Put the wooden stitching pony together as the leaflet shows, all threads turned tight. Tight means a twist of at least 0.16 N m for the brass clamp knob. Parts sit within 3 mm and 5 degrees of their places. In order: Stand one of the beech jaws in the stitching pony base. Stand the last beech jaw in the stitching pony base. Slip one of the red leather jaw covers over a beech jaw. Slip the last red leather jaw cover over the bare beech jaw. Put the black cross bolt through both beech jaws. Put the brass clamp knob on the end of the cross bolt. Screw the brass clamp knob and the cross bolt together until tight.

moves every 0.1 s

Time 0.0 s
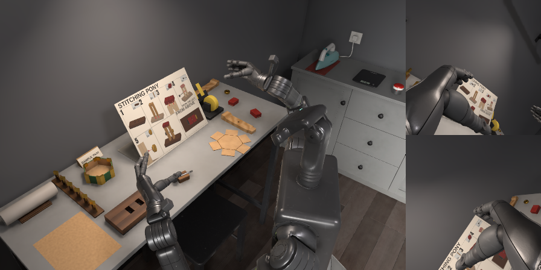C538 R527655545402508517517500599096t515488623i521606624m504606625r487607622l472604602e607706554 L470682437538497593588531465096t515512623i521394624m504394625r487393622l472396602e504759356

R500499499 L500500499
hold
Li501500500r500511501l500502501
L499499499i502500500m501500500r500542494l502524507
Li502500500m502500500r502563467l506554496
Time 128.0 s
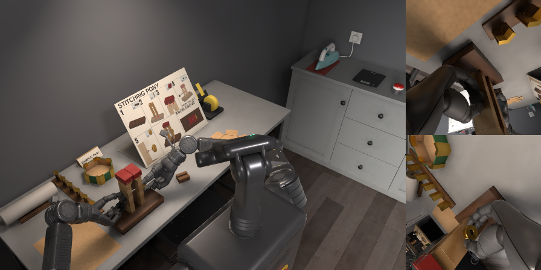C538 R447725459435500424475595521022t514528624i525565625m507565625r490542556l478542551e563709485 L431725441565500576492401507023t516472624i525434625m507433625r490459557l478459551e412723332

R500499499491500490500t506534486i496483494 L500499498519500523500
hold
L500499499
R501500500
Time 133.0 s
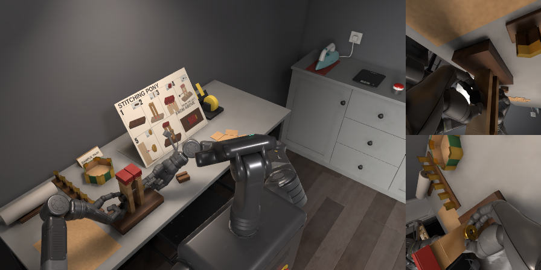C538 R447726459436500423463588531023t514528624i524566625m506565625r490540562l479539556e567711484 L431725441564500577464412531023t516472624i524434625m506434625r491460562l479461556e412721340

R500499499494500492500r500500497l500500498 L500499498515500517500l501499498
Rt506534486r500500497l500500498 L500499498506500507500r500500497l500500498
R501499500t508535485r500500497l500500498
Lt501467486r499499497l500500498
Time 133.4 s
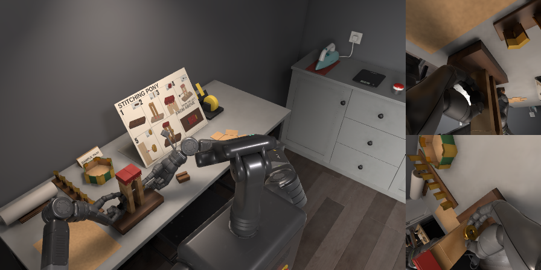C538 R447726459436500423467590527023t512528624i525565625m508566625r491540559l479539553e565710485 L431725440564500577474406522023t517472624i523434625m505434625r491460559l479461553e412722336

Ri496482494m498482492r499501498l500501498 L500499499
hold
R501499499498500498500 L500499499504500505500t500467486r500499499l500499499e498498494
R500499499493500491500t509535485r500501499l500501499 L500499499516500519500
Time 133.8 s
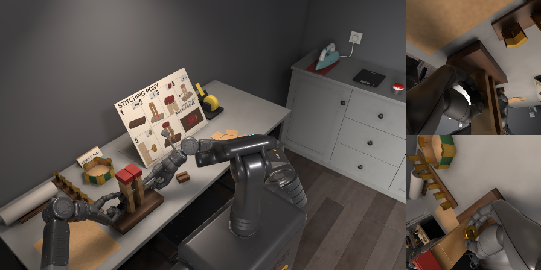C538 R447726459436500423469591526023t513528624i524566625m507566625r490541557l479540552e565710485 L431725441564500577478404519023t517472624i523434625m505434625r490459557l479460552e412721336

R500499499489500487500 L500499498524500528500
R500499499492500490500 L500499497518500521500t499467486m500516493r500499499l500499499
R501499499t512535485r500502499 L500499498507500509500
hold
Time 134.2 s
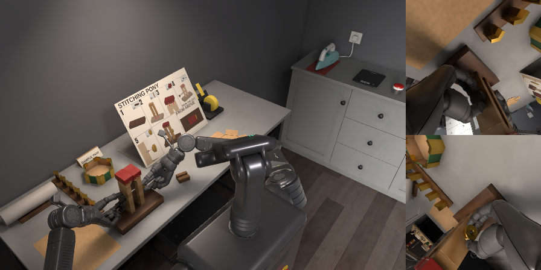C538 R447725459436500423479596518022t510528624i524565625m507565625r490542556l478541551e562709485 L431725440564500577501400499023t520472624i523433625m505436625r490458556l478458551e412723329

Lt495467486r500499499
hold
Rt514535485l500501500
R501499499499500499500 L500499498502500502500
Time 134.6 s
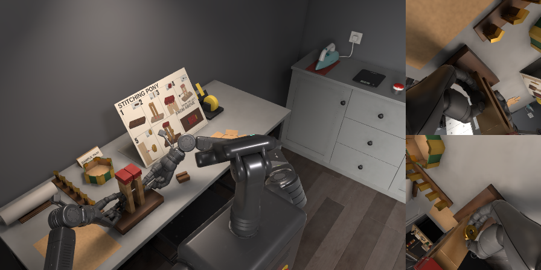C538 R447725459436500423479596518022t511528624i524566625m507565625r490543556l478542551e562709485 L431725440564500577501400499023t520472624i523433625m505436625r490457556l478458551e412723329

R501499499498500497500 L500499499505500506500t494467486
R500499500497500496500 L500499499507500509500
R500499500497500497500t514535484i497481493
Lt492467486
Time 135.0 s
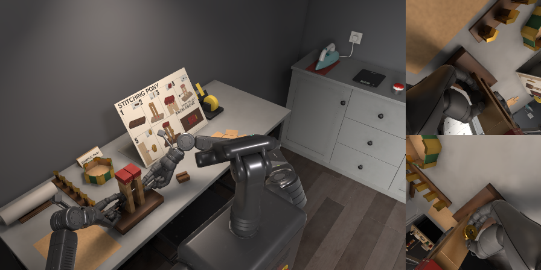C538 R447725459436500423482597515022t512528624i525566625m507564625r490543556l478542551e561708485 L431725440564500577509401493023t520472624i523433625m505436625r490457556l478458551e413724327

R501499499 L500499499501500501500
Rt515535485i496480493
Rt514531488i496482494m499485494 L500499498t497470488i499518494m500513494
Rt507515496i497492498m499493498 Lt496486496i500508498m501506498
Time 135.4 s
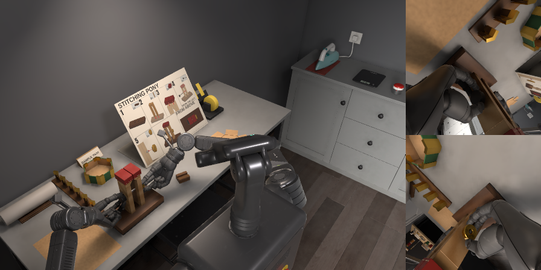C538 R447725459436500423482597515022t513528624i526566625m507564625r490543556l478542551e561708485 L431725440564500577509401493023t519472624i524433625m505436625r490457556l478458551e413724327

Rt499500500i499500500m500501500 Lt500501500i499500500m501500500
Rt499499500i500501500m500501500 L500499499i499499500m500499500
Rt500499500i500502500m501502500 L500499499t500501500i499499500m500498500
R505498503t501499500i500502500m500502500e504495502 L497498493t500501500i500498500m500498500
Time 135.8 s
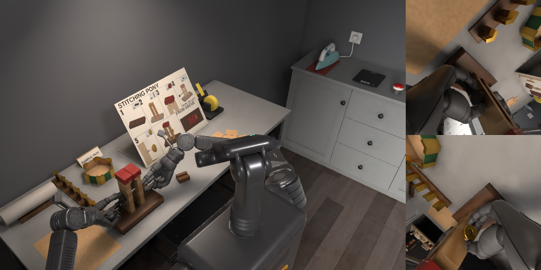C538 R447726459436500423482597514027t511525624i525568626m507566625r490543556l478542551e561708485 L431725440564500576509401492028t519475624i523431626m505433625r490457556l478458551e413724327

R511497509t501497499i500504499m500504499 L492497486t500503500i500496500m500497500
R521492511t502491500i500508500m500510500r500498504l501498502 L492492475t498509500i500491500m500490500r500502504l500501504
R530485506t503489500i499511500m500512500r500499504l500499503 L498485467t497511500i500490500m501489500r500501503l500501503
R536479501i499507500m500508500r500498506l501498505 L504480461t497508500i500494500r500502506l501502505
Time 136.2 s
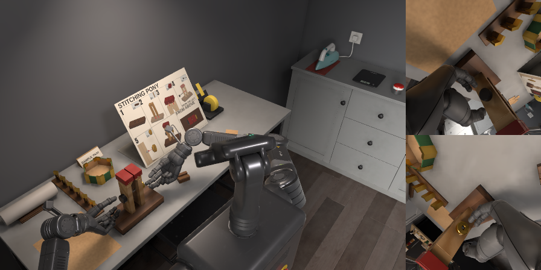C538 R456722463436500423483597514047t514516624i525578626m507578625r490542559l478541553e568705486 L428722430564500577510401492047t517484624i523421626m506423625r490458559l478460554e412722319

R538477497i499503500r500500504l500499503 L506477460t498503500l500500503
R533480497t501499500r500500503l501498503 L506480465l500500503
R525485497r500500502l501499503 L505484473t499500500i501500500r500500502l500500502
R514491499r500500502 L503491484r500500502
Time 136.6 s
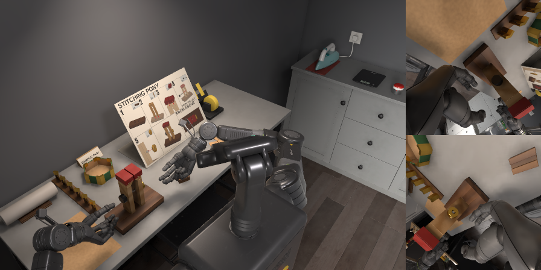C538 R468715462436500423482597515050t515514624i524579626m507579625r490541564l479539558e581700485 L430714417564500577510401492050t515486624i524421626m506421625r490460563l478460557e412717306

Rr500500502 Lr500500502l501500501
R501498500l500500501 Lr500500502l501500501
Rr500499501 Lr500500502
Ll500501501
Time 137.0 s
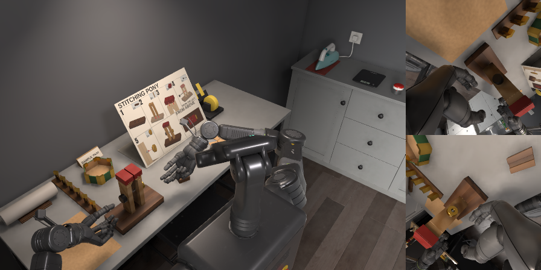C538 R469714462436500423482597514050t515514624i524579626m507579625r490540566l479539559e582700485 L430714416564500577510401492050t515486624i524421626m506421625r490460566l479461559e412716304

hold
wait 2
R499499499
hold
hold
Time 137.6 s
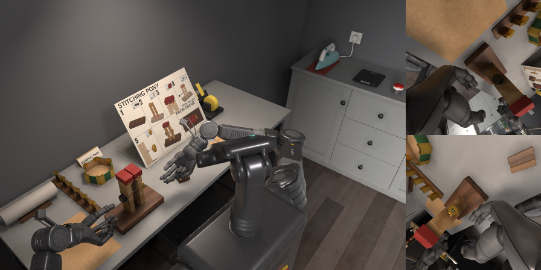C538 R468714462436500423482597514050t515514624i524579626m507579625r490540566l479539559e582700485 L430714416564500577510401492050t515486624i524421626m506421625r490460566l479461559e412716304

hold
R501499500
hold
hold
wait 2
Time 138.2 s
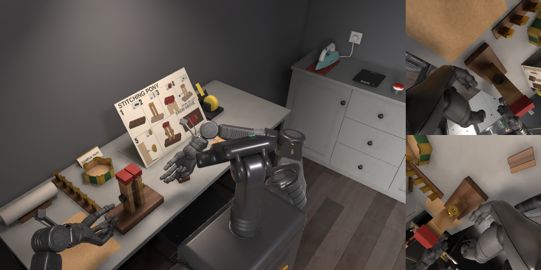C538 R468714462436500423482597514050t515514624i524579626m507579625r490540566l479539559e582700485 L430714416564500577510401492050t515486624i524421626m506421625r490460566l479461559e412716304

hold
hold
hold
hold
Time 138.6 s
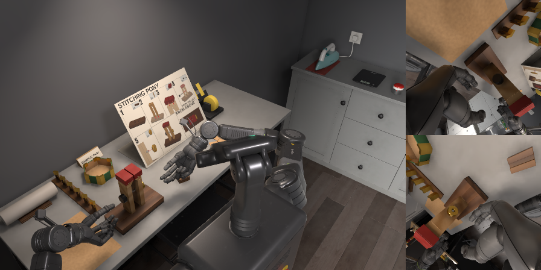C538 R468714462436500423482597514050t515514624i524579626m507579625r490540566l479539559e582700485 L430714416564500577510401492050t515486624i524421626m506421625r490460566l479461559e412716304

done
